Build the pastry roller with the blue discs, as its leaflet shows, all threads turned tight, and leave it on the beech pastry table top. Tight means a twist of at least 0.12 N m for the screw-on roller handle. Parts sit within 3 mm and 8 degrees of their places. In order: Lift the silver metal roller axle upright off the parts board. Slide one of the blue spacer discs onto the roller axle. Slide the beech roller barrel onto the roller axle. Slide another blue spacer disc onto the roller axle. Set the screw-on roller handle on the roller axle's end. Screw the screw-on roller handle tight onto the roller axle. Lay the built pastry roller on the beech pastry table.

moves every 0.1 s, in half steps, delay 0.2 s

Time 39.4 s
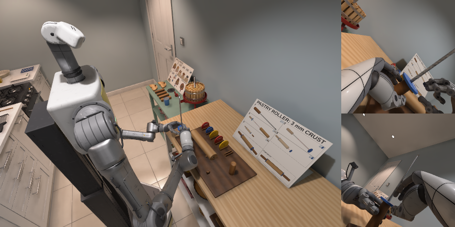C538 R504689443505552585500414552029t515528634i526573635m507573635r489544571e464669313 L500702458568500427427502432035t514475634i525424635m507424636r489423632e368680457

R527474481477526515500t498489500i500511500m500511500
R527474481477526515500t498489500i500511500m500511500
R528474484477526515500i500508500m500508500
R528474484477528515500
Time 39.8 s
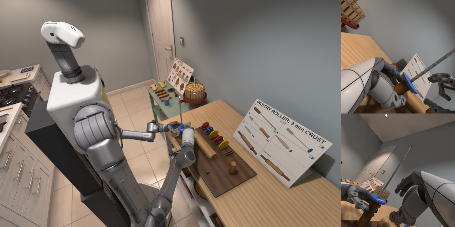C538 R510685438512566574520425563057t513514634i526587635m507587635r489544571e466665306 L500702458568500427427502432035t514475634i525424635m507424636r489423632e368680457

R527478486477528515500
R525484489477526515500
R525490494476526514500
R523498500475526515500
